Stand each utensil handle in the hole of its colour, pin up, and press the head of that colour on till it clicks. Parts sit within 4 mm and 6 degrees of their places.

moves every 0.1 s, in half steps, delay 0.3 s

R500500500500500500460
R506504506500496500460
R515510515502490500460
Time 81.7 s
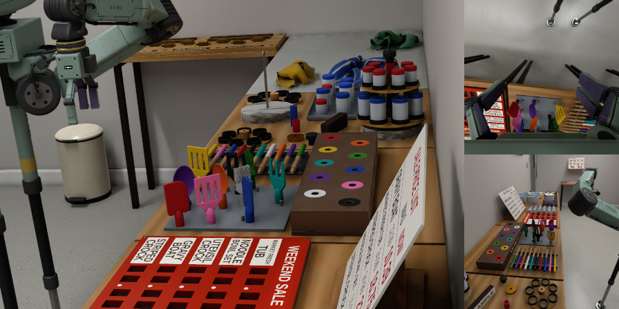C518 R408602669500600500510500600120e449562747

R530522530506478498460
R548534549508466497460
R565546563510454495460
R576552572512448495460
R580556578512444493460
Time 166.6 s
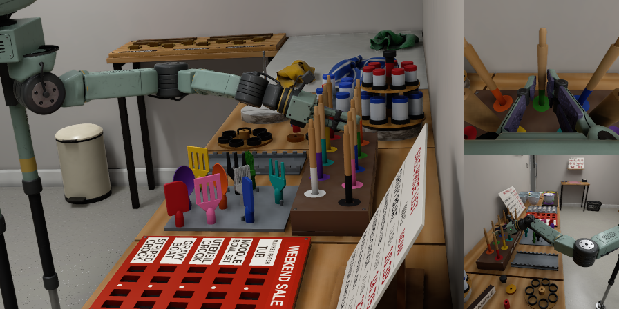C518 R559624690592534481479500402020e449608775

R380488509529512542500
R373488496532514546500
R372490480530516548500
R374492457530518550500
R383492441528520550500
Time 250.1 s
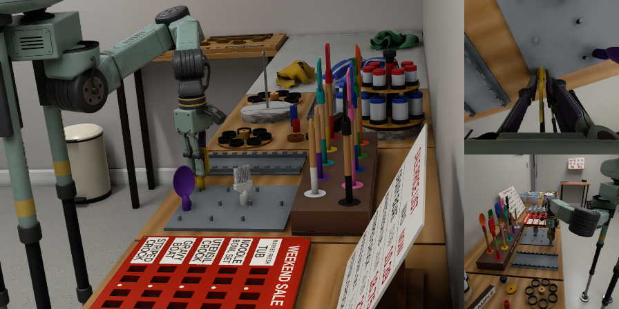C518 R469642684500600500444500417010e456572773

hold
hold
hold
hold
R500486500
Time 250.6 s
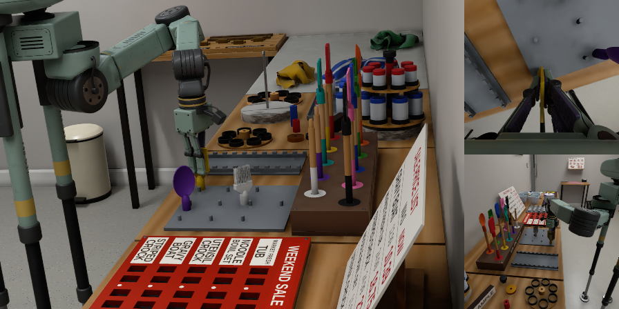C518 R469642684500600500444500417004e456572773

R502468502500502500500
R512440503500512500500
R527418508500524500500
R551406514500534500500
R574408520500542500500
R588416525502544500500e515504489
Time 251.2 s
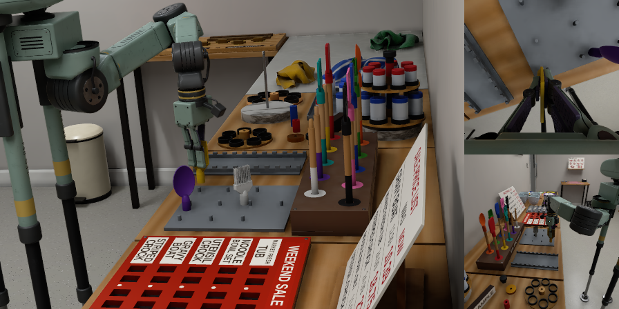C518 R470634685500600500440500420004e454569774

R598422529502546500500e523506484
R602430528502544500500e524498478
R607432530500544500500e514468473
R607440530500544498500e516464469
R609440532502544498500
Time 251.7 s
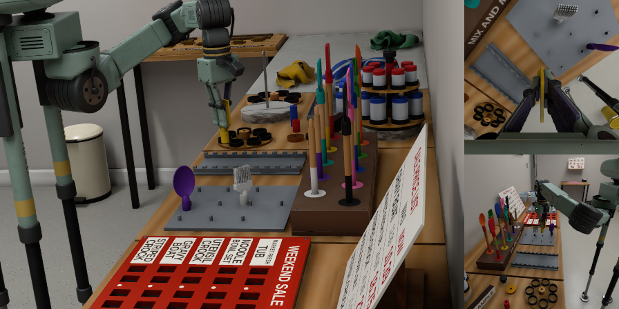C518 R491611690499600500415499447004e457569771

R613444532502544498500
R615444531502546498500
R613446532500546498500
R611450534502544498500
R605460530502538498500
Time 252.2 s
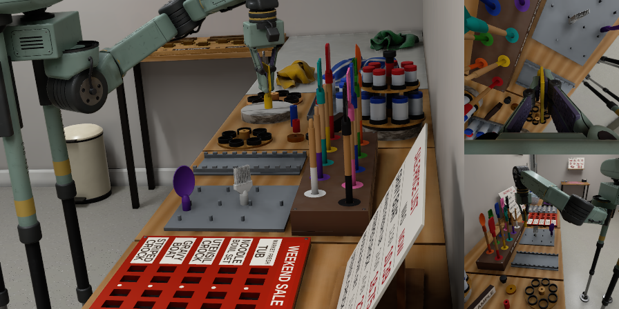C518 R518596697499600500401499483004e465563761

R592472525502534498500
R561494517502524496500
R535508511502512496500
R516510505502504498500
R506506502
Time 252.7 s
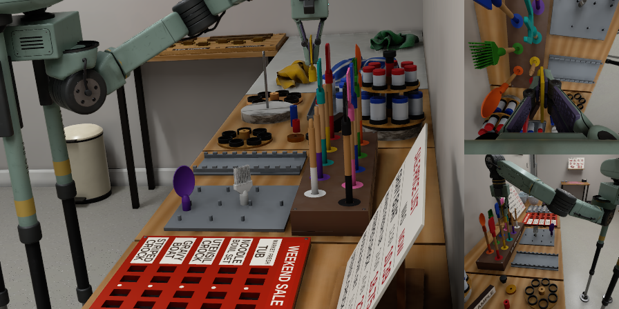C518 R544586704498600499402498517004e474561745

hold
hold
hold
R500504500
R502508500
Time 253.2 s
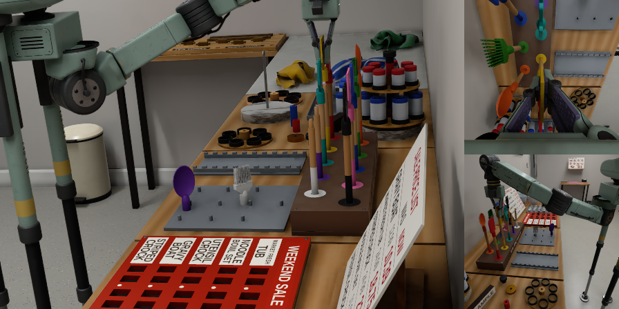C518 R547587705500600500402499520004e474562745

R502512500
R500512498
R500512498
R500512500
R500512500
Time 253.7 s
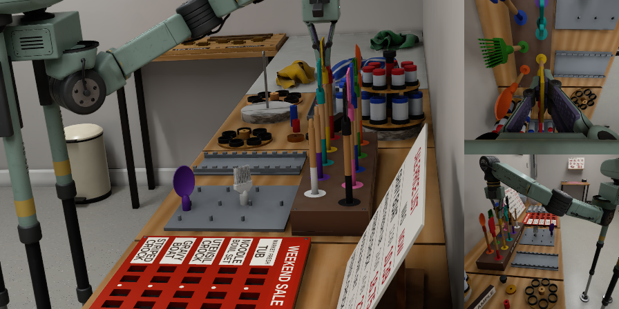C518 R547589705500600500402499520004e474563745

R500512500
R500512500
R500514500
R500516500
R500516500
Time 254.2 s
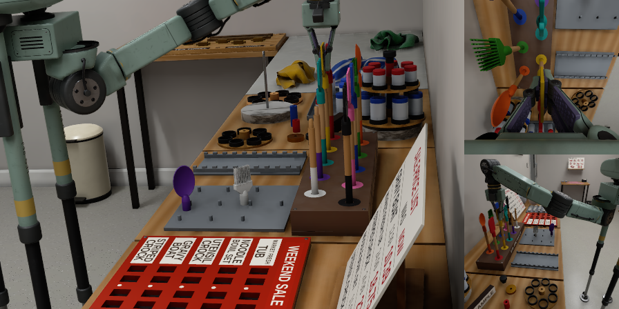C518 R547592704500600500402500520004e474564746

R500516502
R502520502
R502522502
R502522500500500500500e495502508
R502526502
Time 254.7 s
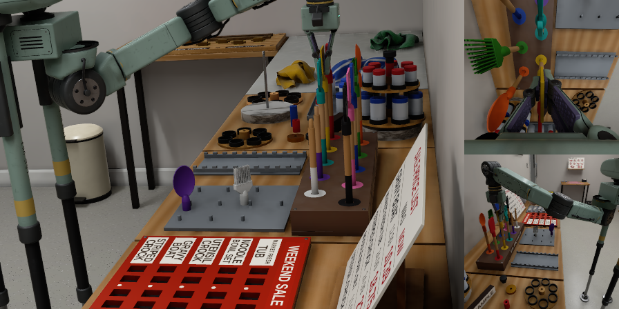C518 R547594704500600500402500521004e474565748

R502502500e500504500
R504502502
hold
hold
R500502500
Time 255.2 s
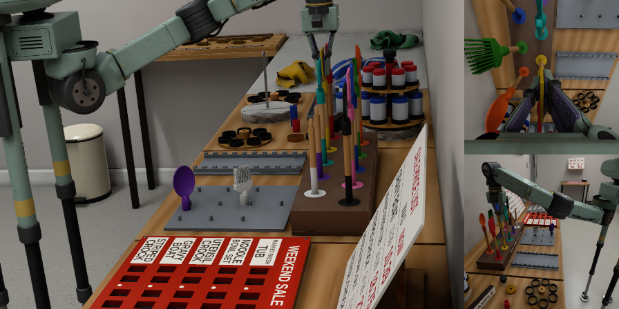C518 R547595704500600500402500521004e474565748

hold
R500502500500500500517
hold
hold
hold
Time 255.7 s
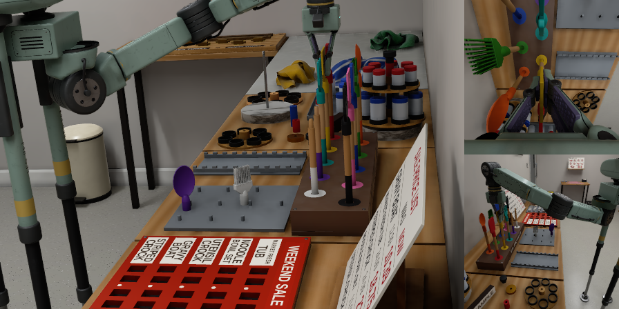C518 R547595704500600500402500521004e474565748

hold
hold
R500496500
R500484500
R500466500
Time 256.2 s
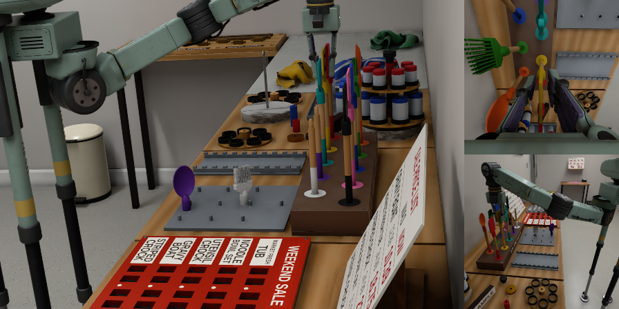C518 R547595704500600500402500521023e474565748

R500436500
R500414500
R494408500500504500500
R482426503500508500500e482446477
R449460510502514500500e462460531
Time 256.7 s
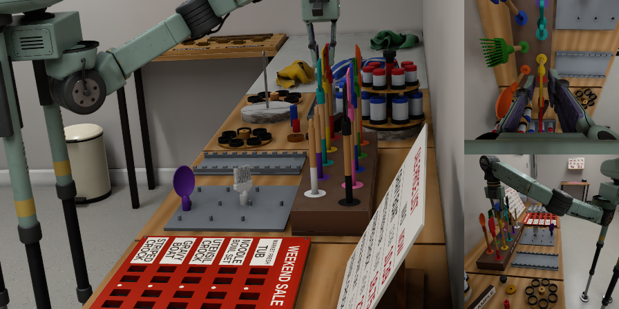C518 R547583705500600500402500521023e474559743

R417494512502520500500
R398526500500524502500
R396544480498528502500
R400556457498528502500
R401560443500528502500
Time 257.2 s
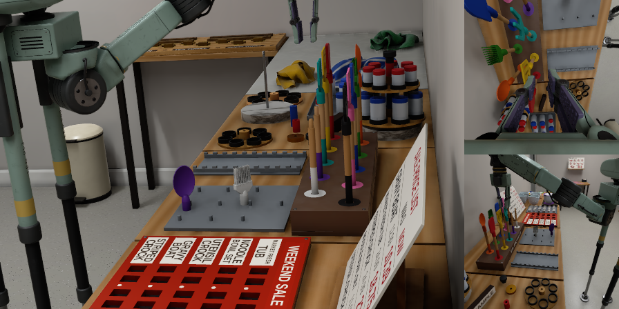C518 R532575706500600501406500534023e465553752

R405562435500528502500
R406564431498530502500
R410562431498530502500
R410562429498530502500
R412562426498528502500
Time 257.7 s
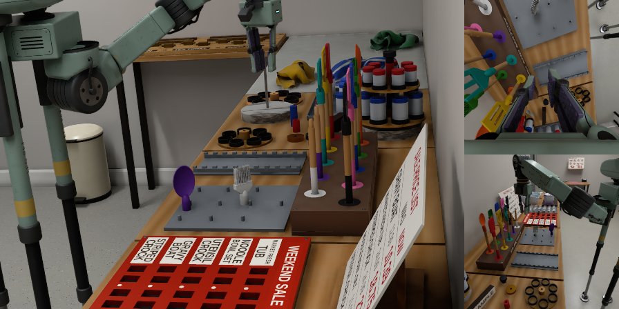C518 R508590693501600501417500556023e460559763

R416562426498528502500
R416562426498528502500
R414564422498530502500
R416562424498530502500
R420560426498528502500
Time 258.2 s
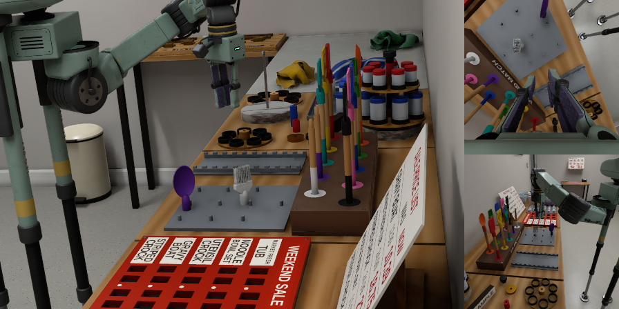C518 R485605675500600501434500575023e465564761

R424556430498526500500
R431548437498524500500
R450534454498516500500
R470522470498510502500
R487510487
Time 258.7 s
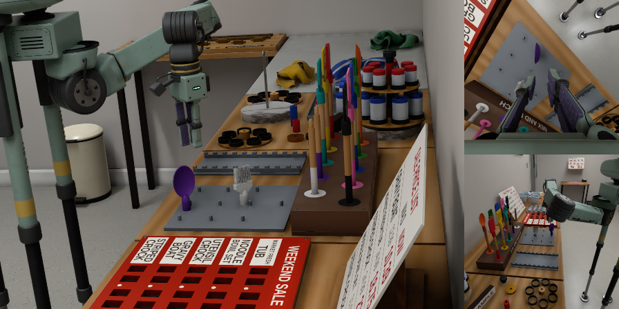C518 R465620658500600500453500589023e475567747

hold
R500500500500500500500
hold
R502502500
R502510500
R500524500
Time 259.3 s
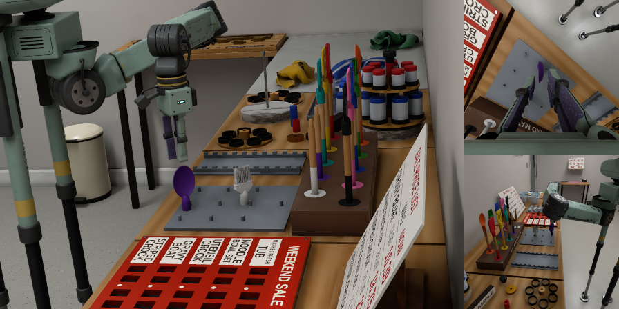C518 R461623654500600500458500591023e477567743

R500544500
R500560500
R500570500
R500566500
R500550500
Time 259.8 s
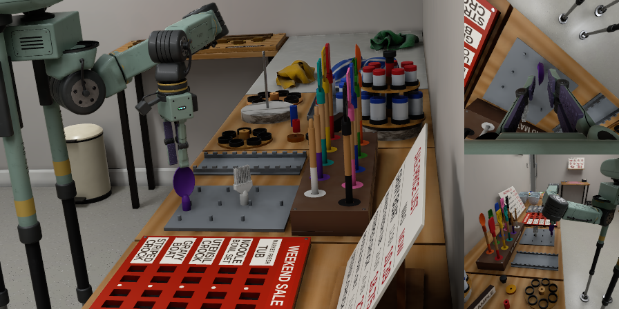C518 R461629654499600500458500591023e478571743

R498530500
hold
hold
R502500500500498500477
hold
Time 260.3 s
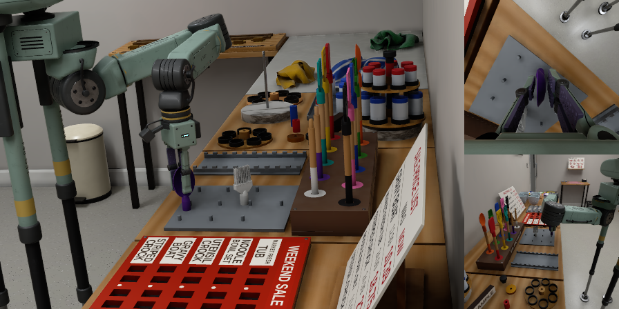C518 R461642654499600500458500591023e480576743

hold
hold
hold
hold
hold
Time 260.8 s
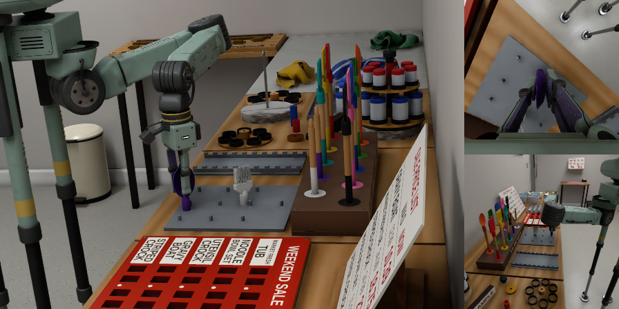C518 R461642654499600500457500590011e480576743

hold
R500486500
R502470500
R508442501500492500500
R522420500500482500500
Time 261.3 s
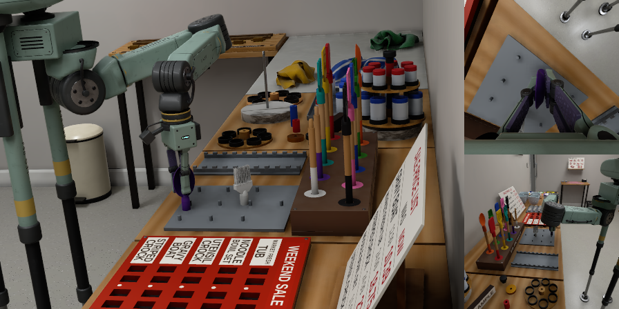C518 R461642654499600500457500590010e480575743

R544410503500472498500
R569408505500468498500
R585414506500466500500
R597420505500466500500
R601430506500466498500
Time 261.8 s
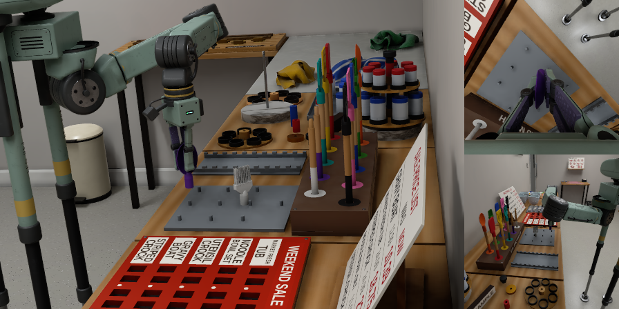C518 R468625654500600500445500583010e476566745

R603434506500466498500
R605438506500466498500
R609440506502464498500
R611442506500464498500
R611442508500466496500
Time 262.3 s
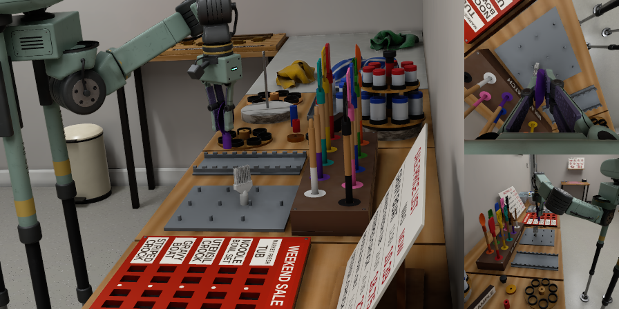C518 R492605655500600499422500563010e474559742

R611446508500466496500
R609450506500466496500
R603460504500468498500
R587472505502476498500
R560492503502484496500
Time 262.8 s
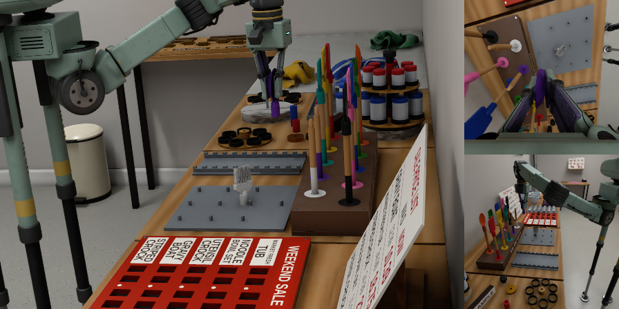C518 R520590657500600499407501536010e476554730

R532508502502490496500
R514514501500496498500
hold
hold
hold
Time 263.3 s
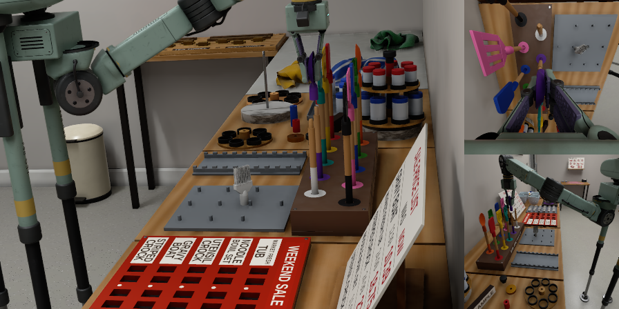C518 R536586657502600500402502520010e478554721

hold
R498504498
R496508496500500498500
R498512498
R500512498
R500512500
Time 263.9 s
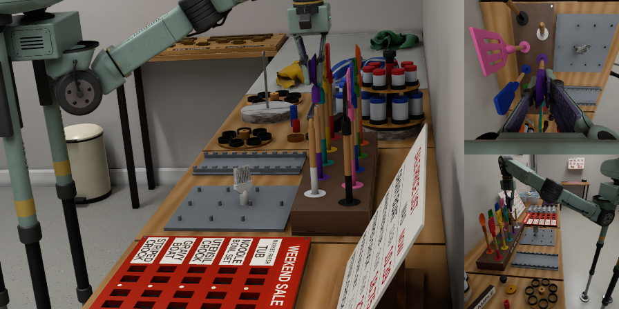C518 R537587657502600499402502521010e478554722

R500512500
R500512502
R500512500
R500512500
R500514500
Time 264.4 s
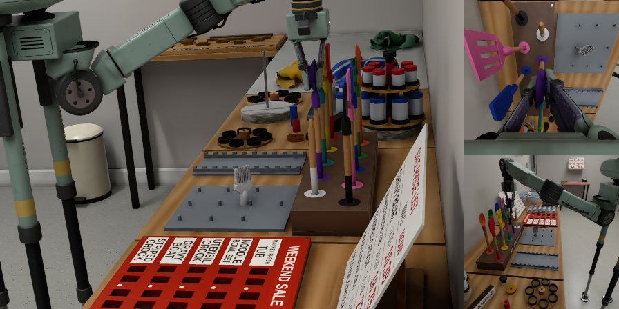C518 R536591657503600499402503521010e479556723

R500516500
R500516500
R500514500
R502518500
R502522500
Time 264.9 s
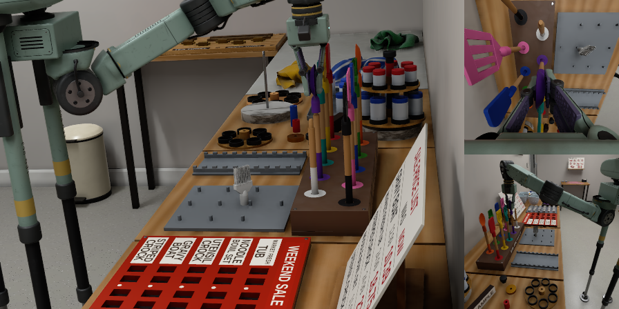C518 R536593657503600499402503521010e479557724

R502522500
R500524500
R502502500500500500500
hold
hold
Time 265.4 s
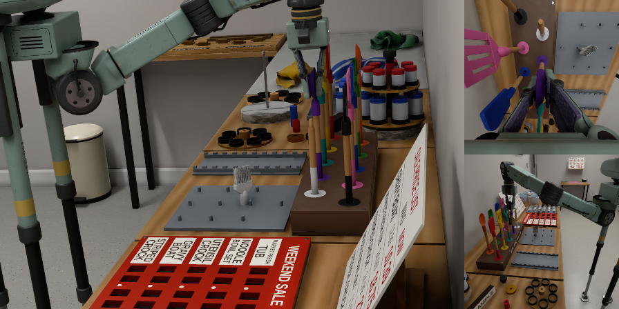C518 R536594657503600499402503521010e479557725

hold
hold
hold
R500502500500500500518
hold
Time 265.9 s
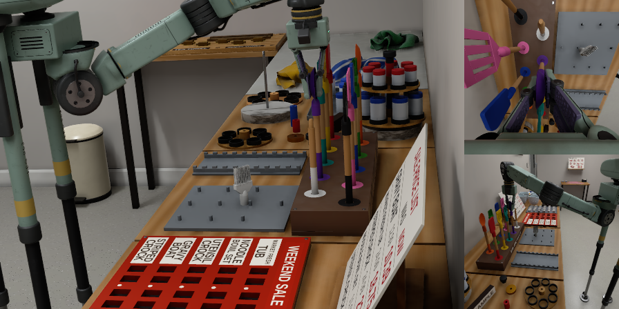C518 R536594657503600499402503521010e479557725

hold
hold
hold
hold
hold
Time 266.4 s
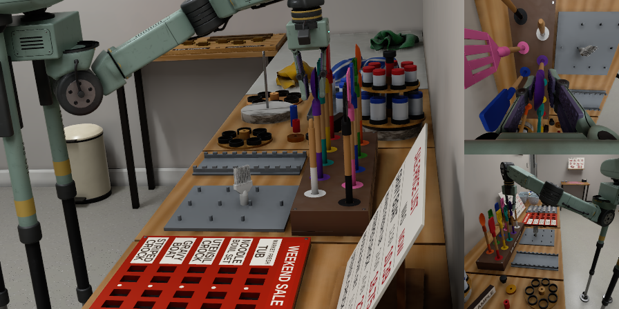C518 R536595657503600499402503521028e479557725

R500492500
R502480500
R500454500
R500428500
R498414500500502502500
R496412500500506502500
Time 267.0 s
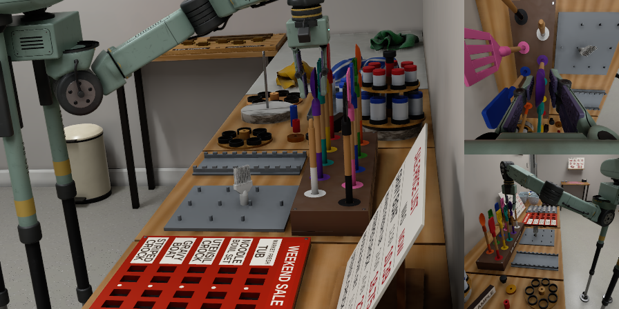C518 R536592657503600499402503520028e479555724

R472438504500512500500
R441470511502520500500
R415508516502528500500
R405540513502534502496
R408572507502538504500
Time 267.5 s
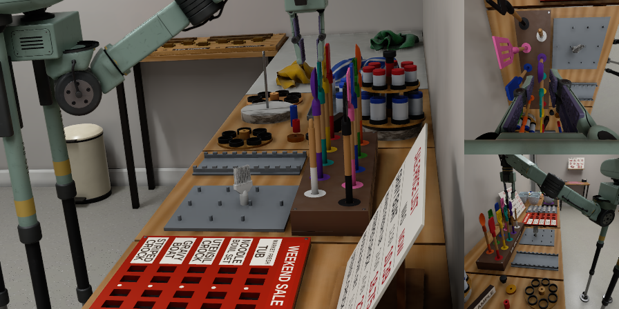C518 R533573657503600499404503526028e475548721

R422590500500538504500
R431604493500538504500
R439608491500536504500
R445610488500536504500
R449610488500536504500
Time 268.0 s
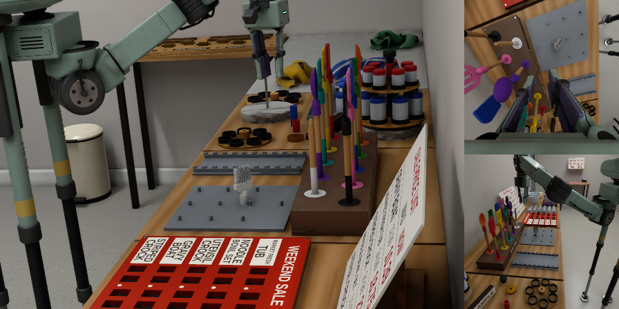C518 R511588660502600500416502554024e473555739

R453604488500536502500
R459596487500532502500
R469576488500524502500
R479550492500516502500
R490526495
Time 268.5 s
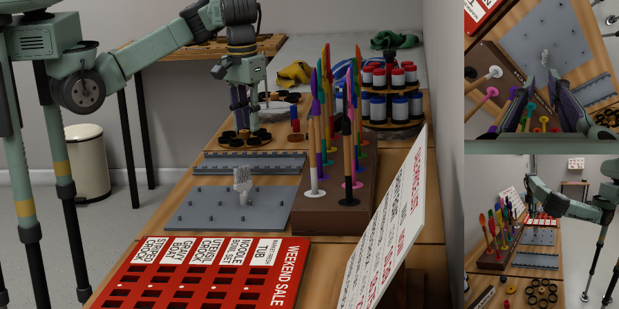C518 R498615657500600500437500578024e477569744

R496510498
R500502500498500500500
hold
hold
R500504500500502500500
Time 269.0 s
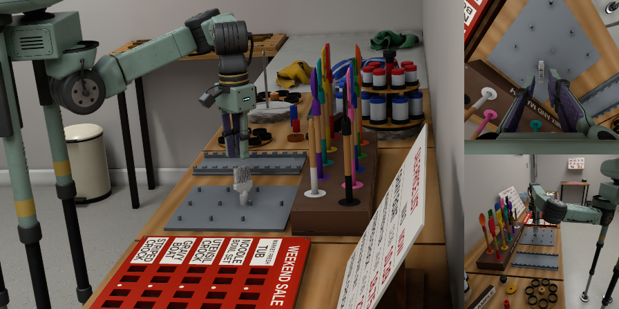C518 R494625655500600500445499584024e478572744

R500512498
R498530498500502500500
R500550498500504500500
R500562500
R500564500
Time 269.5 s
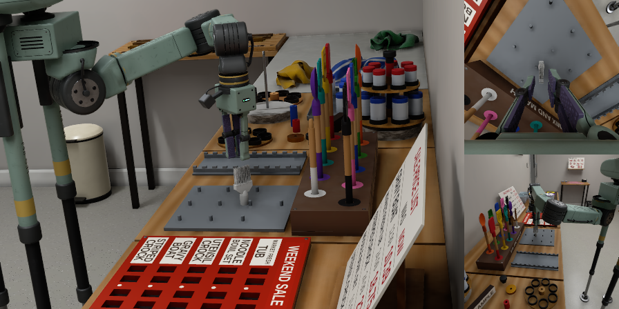C518 R494626655500600500446500584024e479574744

R498552500
R500536500
R500518502
hold
R500502500
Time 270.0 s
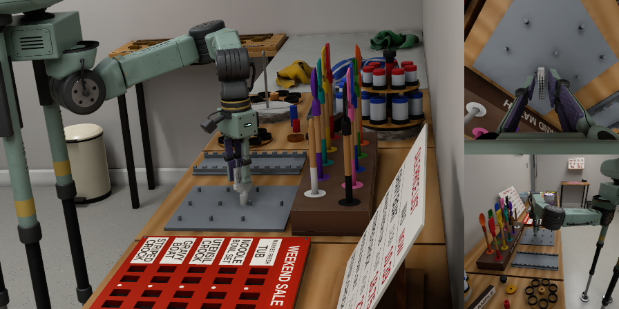C518 R494641655499600500448500585024e480580745

R500500498500500500476
hold
R500500500
hold
hold
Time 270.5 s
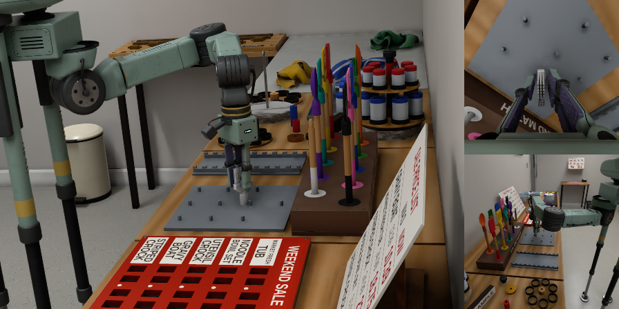C518 R494642655499600500448500585022e480581745

hold
hold
hold
R500486500
R502468500500498500500
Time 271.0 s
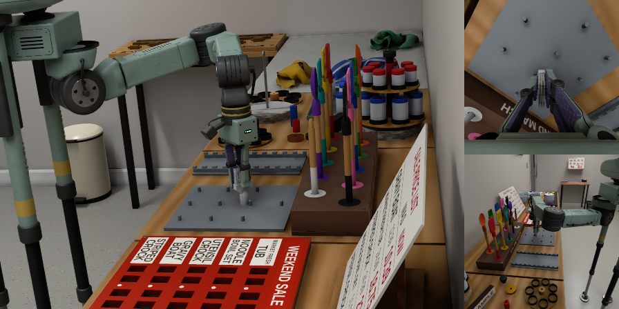C518 R494642655499600500448500585011e480581745

R508438497500488500500
R515414493500478500500
R529394482500468500500
R544394475500462500500
R560396465500458500500
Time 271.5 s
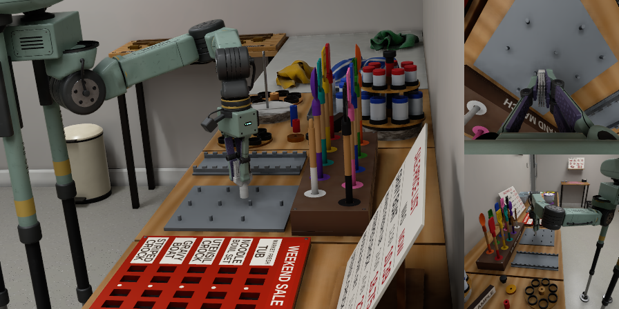C518 R495633655500600500443500582011e479575744

R567404461500458500500
R573408458500460500500
R579412456502460498500
R581414454502458498500
R581420454500460498500
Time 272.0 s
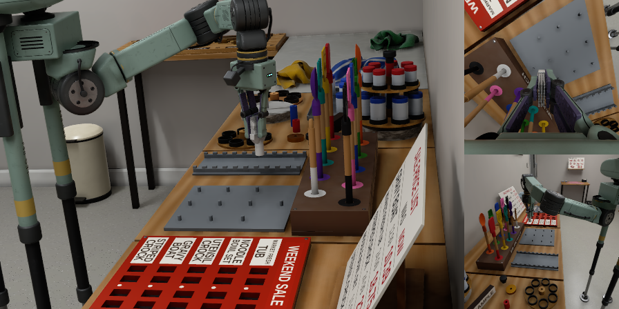C518 R508607647499600499419499558011e480562729

R573436458500464498500
R566454465500470498500
R544482477502480498500
R525504488
R512512495500496498500
